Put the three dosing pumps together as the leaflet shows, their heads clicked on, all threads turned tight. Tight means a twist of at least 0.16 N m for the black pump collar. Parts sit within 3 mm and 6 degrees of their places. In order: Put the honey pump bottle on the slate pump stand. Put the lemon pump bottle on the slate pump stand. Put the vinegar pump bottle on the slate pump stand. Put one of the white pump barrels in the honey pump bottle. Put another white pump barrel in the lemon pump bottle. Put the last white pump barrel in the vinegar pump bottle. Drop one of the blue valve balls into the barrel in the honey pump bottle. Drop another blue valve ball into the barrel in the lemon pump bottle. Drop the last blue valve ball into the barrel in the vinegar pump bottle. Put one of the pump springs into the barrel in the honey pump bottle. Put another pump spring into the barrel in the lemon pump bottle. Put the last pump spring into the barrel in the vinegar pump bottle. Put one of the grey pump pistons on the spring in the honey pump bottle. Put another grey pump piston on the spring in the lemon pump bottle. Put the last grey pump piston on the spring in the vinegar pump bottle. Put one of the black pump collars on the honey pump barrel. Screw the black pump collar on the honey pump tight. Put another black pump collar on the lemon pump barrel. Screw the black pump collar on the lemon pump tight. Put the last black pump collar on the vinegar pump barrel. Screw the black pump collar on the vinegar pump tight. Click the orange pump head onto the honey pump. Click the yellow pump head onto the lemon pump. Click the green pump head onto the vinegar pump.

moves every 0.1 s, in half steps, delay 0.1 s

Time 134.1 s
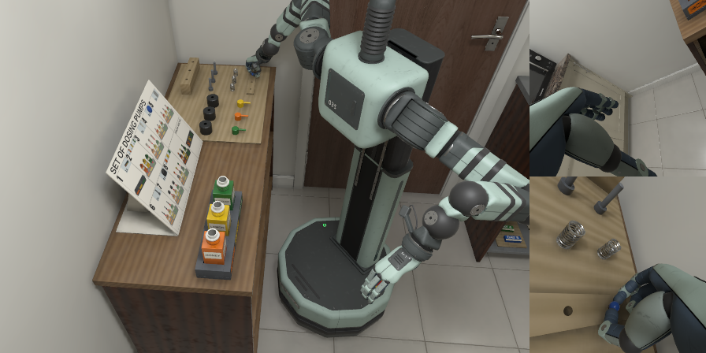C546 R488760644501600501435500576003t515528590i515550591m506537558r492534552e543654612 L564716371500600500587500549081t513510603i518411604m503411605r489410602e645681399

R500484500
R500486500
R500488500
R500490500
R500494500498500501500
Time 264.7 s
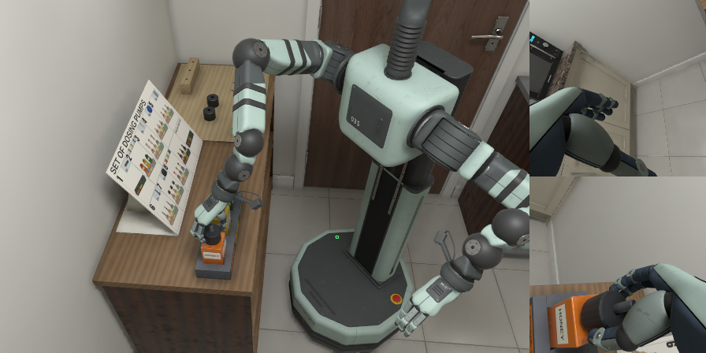C546 R465725413500600501423501437049t512507605i520569606m505569606r492535549e490640484 L580716353500600500586500551081t513510603i518411604m503411605r489410602e660681383

R499498503499400498500m500503500
R499498503500398500500r500500503
R501500502500398500500
R501500502499400498500i499500500r500500501
R499500503499400498500
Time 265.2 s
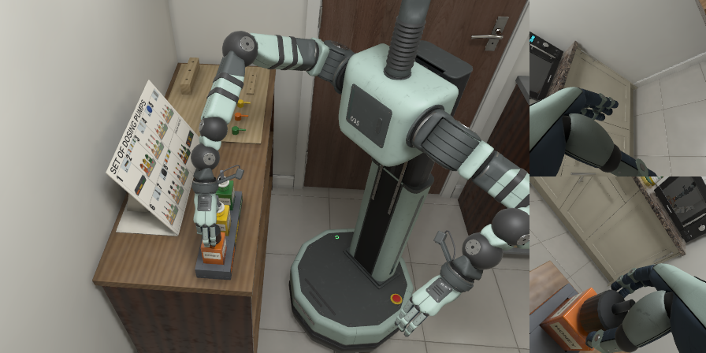C546 R465725413500600501507501400056t512505605i520573606m505573606r492534555e484642497 L580716353500600500586500551081t513510603i518411604m503411605r489410602e660681383

R500500504498412501500t500503500i500497500m500496500
R502500504500434500500t500504500i500496500m500495500
R502500505500460500500i500496500m500495500
R502498505500484500500t500504500i500496500m500495500
Rt500504500i500495500
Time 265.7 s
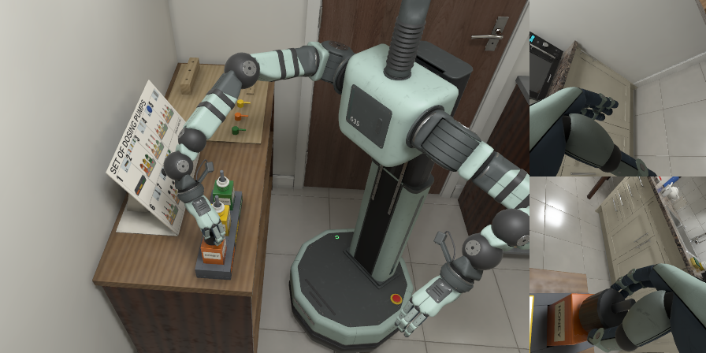C546 R465725413500600500564500423048t512509605i520570606m505569606r492534555e485651488 L580716353500600500586500551081t513510603i518411604m503411605r489410602e660681383

Rt500504500
Ri500498500m500497500
R501500502499522498500t501515498i499493499m500491498r500500499
R501500502499562498500t502526494i499488498m499486496r500500497
R502498504500590500500m499488496e488460551
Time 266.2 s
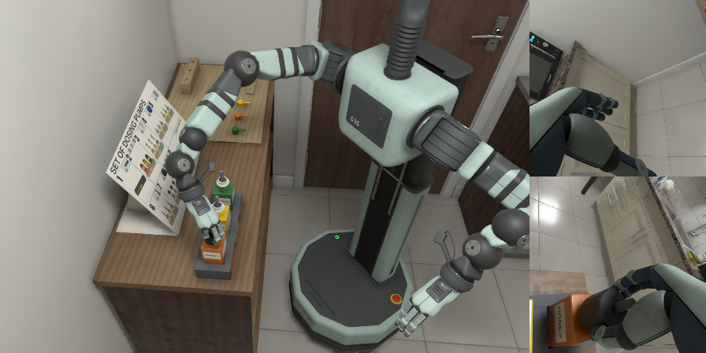C546 R465726413501600500553500415040t512512605i520565605m506564605r492534555e484650489 L580716353500600500586500551081t513510603i518411604m503411605r489410602e660681383

R502496504500598500500t502521496m500490497
R501496502500598500500t502514498i499493499m500492498r500500498
R500496500499598503500t502510499i499495500m500494499r500500498
R502498499499598503500t502508499i499496499m500495499r500500498
R503496501500600500500t502506499i500497499m500496499r500500498e524492450
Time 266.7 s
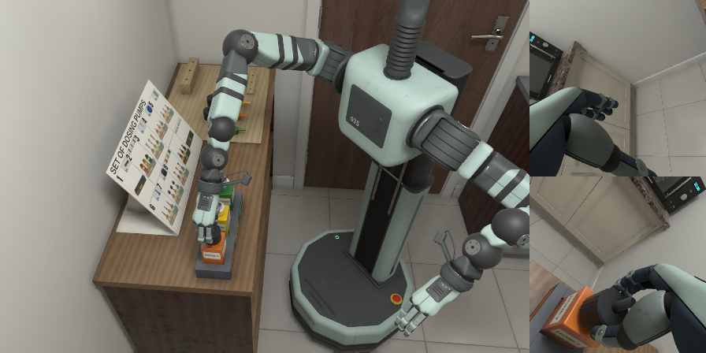C546 R465726414500600501464501407040t512512605i520565606m505564605r492534551e484641497 L580716353500600500586500551081t513510603i518411604m503411605r489410602e660681383

R503498501500600500500t502505499i500498499m500497499r500501499
R500498500500598500500t502504500i500498500
R500498500500598500500t501504500i500499500m500498500r499501501
R503500501500600500500r500500502
R503500503501578502500t501502500m500499500r500500501
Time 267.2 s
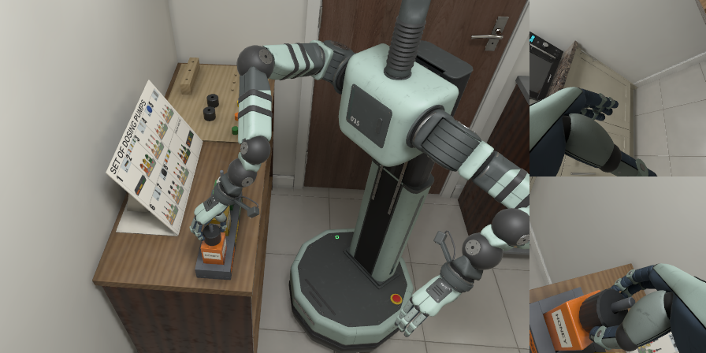C546 R464726413501600501404501473041t512511605i520565605m505564605r492535550e493642479 L580716353500600500586500551081t513510603i518411604m503411605r489410602e660681383

R503500503502538499500t500501500i500500499m500500499r501500499
R503500503500500500500t500499500i500501500
R502500504500472500500m500501500r500500499
R500498504500446500500t501499500i500501500
R501498502500420500500t501498500i500501500m500502500
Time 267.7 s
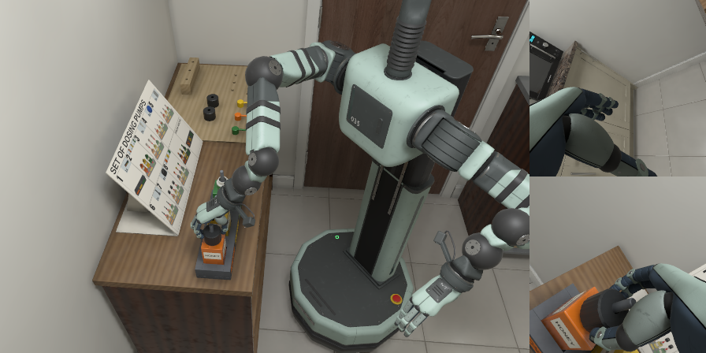C546 R465726413500600501401500484043t511510605i520566605m505566605r492535550e499644472 L580716353500600500586500551081t513510603i518411604m503411605r489410602e660681383

R501498502500406500500t501495500i500505500m500505500e445480588
R501496502499400498500t500495500i500506501m500509500r500499503
R501496502497400499500t500497500i500505500r500499504
R499498503498400501500m500503500r500499505
R499500503500398500500
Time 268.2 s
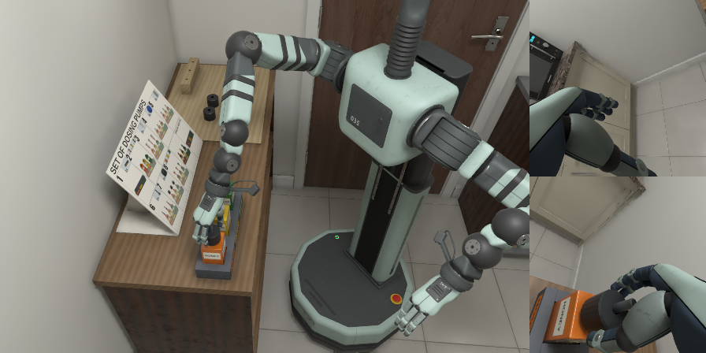C546 R465725413500600501451500413055t512506605i520572605m505574605r492534553e486639493 L580716353500600500586500551081t513510603i518411604m503411605r489410602e660681383

R501500502500398500500
R499498503499398498500
R499500503499398498500
R500500504500412500500t500503500i500496500m500496500
R502500505500436500500t500505500i500494500m500495500
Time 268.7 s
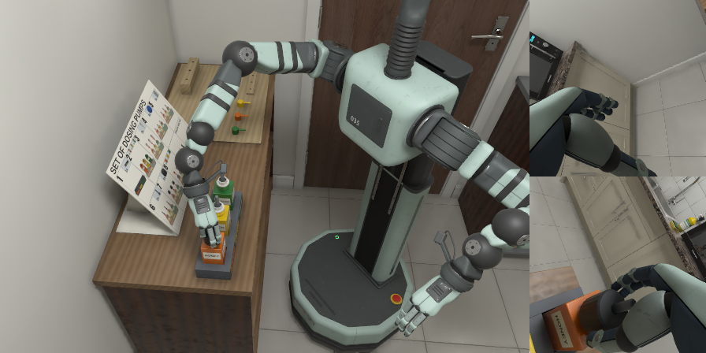C546 R465726413500600500543500410055t512506605i520572605m505573605r492533555e483646493 L580716353500600500586500551081t513510603i518411604m503411605r489410602e660681383

R502498505500462500500m500495500
R502498504500484500500t500504500i500496500m500495500
R502500504t500504500m500496500
Rt501505499i499498500m500497499
Rt501516497i499492499m500493498r500501499
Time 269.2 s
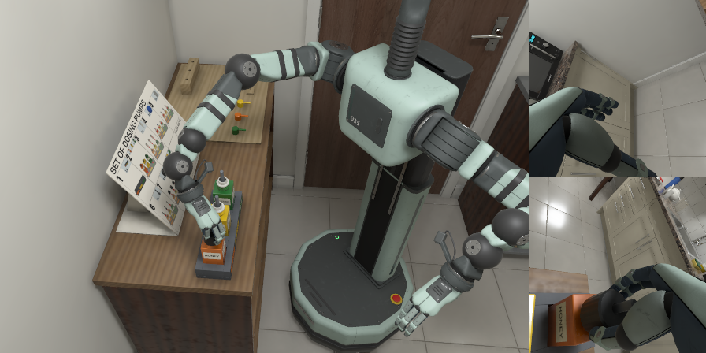C546 R465726413500600500564500423042t512511605i520566605m505566605r492533555e485652487 L580716353500600500586500551081t513510603i518411604m503411605r489410602e660681383

Rt502527494i499486498m500488497r500500497
R501498502500524500500m500488497
R501498502500562500500t502522495i499488498r500500498
R502498504498588501500t502516498i499491499m500492499r500500498e487462554
R502498504498598501500t502512498i499493499m500494499r500500498
R501498502500600500500t502509499i499495499m500496499r500500498
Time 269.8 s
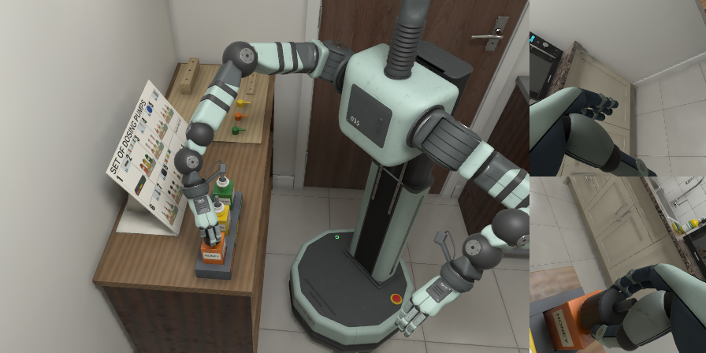C546 R465726413500600500528500404039t512513604i521564605m505565605r492534552e483646495 L580716353500600500586500551081t513510603i518411604m503411605r489410602e660681383

R500498500500600500500t502506499i499496499m500497499r500500498
R501498502498600501500t502505500i499497500m500498500r500501498
R501498502498598501500t502504500r499501499e523492453
R501498502500598500500t502504500i499498500r499501501
R501500502500600500500t502504500m499498500r500500502
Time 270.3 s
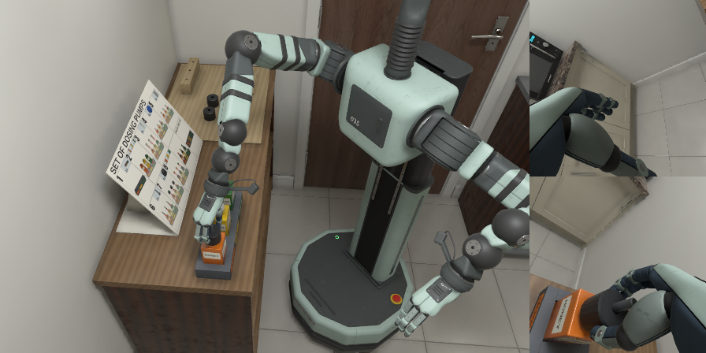C546 R465726413500600500439500421041t512512605i520565605m506565606r492534549e486640492 L580716353500600500586500551081t513510603i518411604m503411605r489410602e660681383

R501500502500600500500t501503500r500500503
R501500502502600499500i500498500
R501502502502578499500t501502500i500499500m500499500r500500501
R503502503500538500500t500501500i500501500m501500500r500500498
R503500503500500500500t501500500m501501500r500500498
